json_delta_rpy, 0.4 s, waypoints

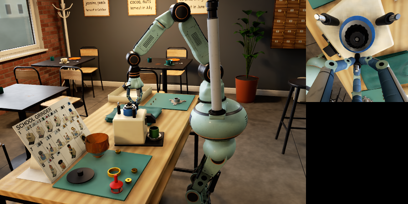R 380 194 211, -2 -1 -100, 68 -73 -1, 11, tips 0 -13 145, 12 7 145, -12 7 146. Base. Camera -187 1616 738, 29 -90 -33, -95 -30 -3

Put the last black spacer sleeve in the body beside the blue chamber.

{"arm": {"position": {"x": 0.0, "y": 0.0, "z": -6.9}, "rotation": {"roll": 0.1, "pitch": -0.2, "yaw": 0.0}, "grip": 0.00, "thumb": {"thumb_x": 0.0, "thumb_y": -1.0, "thumb_z": 0.0}, "index": {"index_x": -1.0, "index_y": 0.0, "index_z": 0.0}, "middle": {"middle_x": 1.0, "middle_y": -0.1, "middle_z": 0.0}}}
